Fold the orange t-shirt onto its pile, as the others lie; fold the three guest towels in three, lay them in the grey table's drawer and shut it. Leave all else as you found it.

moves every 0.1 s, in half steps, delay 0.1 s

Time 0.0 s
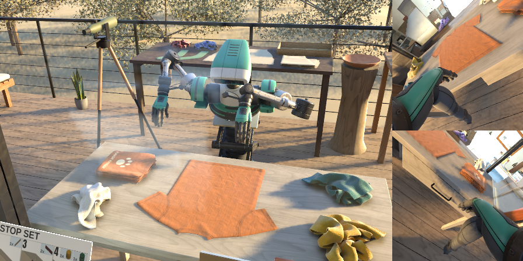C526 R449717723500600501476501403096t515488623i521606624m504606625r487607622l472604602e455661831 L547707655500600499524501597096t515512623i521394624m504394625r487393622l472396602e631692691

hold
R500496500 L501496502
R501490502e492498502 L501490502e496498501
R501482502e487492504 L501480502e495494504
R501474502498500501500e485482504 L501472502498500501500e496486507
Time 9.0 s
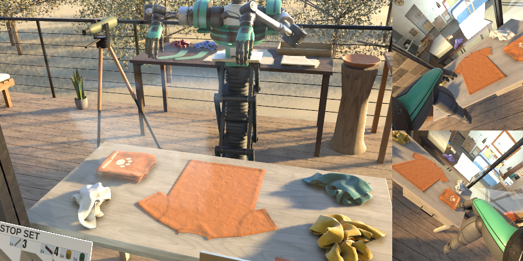C526 R449622723500600501476501403096t515488623i521606624m504606625r487607622l472604602e432588828 L547612655500600499524501597096t515512623i521394624m504394625r487393622l472396602e619604716

hold
hold
hold
hold
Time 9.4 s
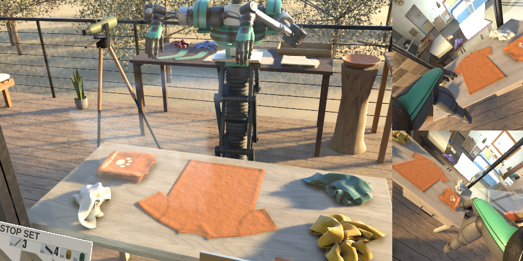C526 R449622723500600501476501403096t515488623i521606624m504606625r487607622l472604602e432588828 L547612655500600499524501597096t515512623i521394624m504394625r487393622l472396602e619604716

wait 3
E508502
E530509
E561518
E595527
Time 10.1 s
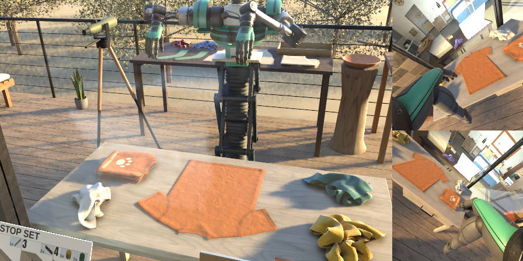C526 R449622723500600501476501403096t515488623i521606624m504606625r487607622l472604602e432588828 L547612655500600499524501597096t515512623i521394624m504394625r487393622l472396602e619604716

E623535
E643541
E651543
E648542
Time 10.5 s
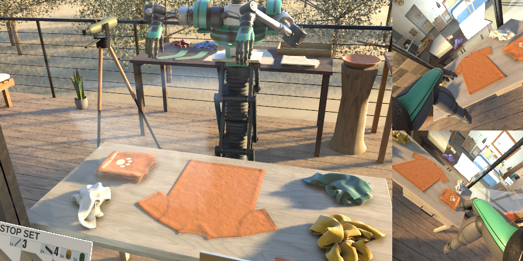C526 R449622723500600501476501403096t515488623i521606624m504606625r487607622l472604602e432588828 L547612655500600499524501597096t515512623i521394624m504394625r487393622l472396602e619604716

E632538
E606530
E572521
hold
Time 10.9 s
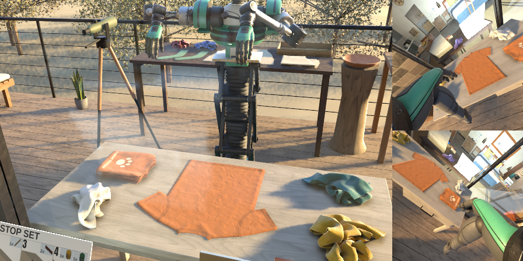C526 R449622723500600501476501403096t515488623i521606624m504606625r487607622l472604602e432588828 L547612655500600499524501597096t515512623i521394624m504394625r487393622l472396602e619604716

hold
hold
hold
hold
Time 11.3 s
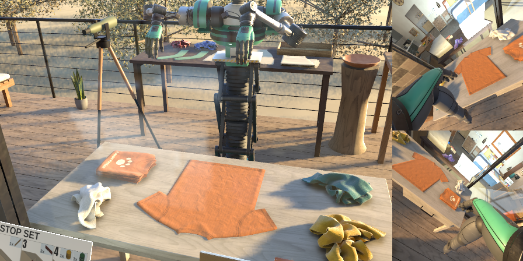C526 R449622723500600501476501403096t515488623i521606624m504606625r487607622l472604602e432588828 L547612655500600499524501597096t515512623i521394624m504394625r487393622l472396602e619604716

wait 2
R500502500 L500502500
R500508500e500508500 L500508500e494516500
R500518500e500518500 L500518500e490532500
R500528500e500528500 L500528500e489542499
R500532500e500530502 L500532500e491546498
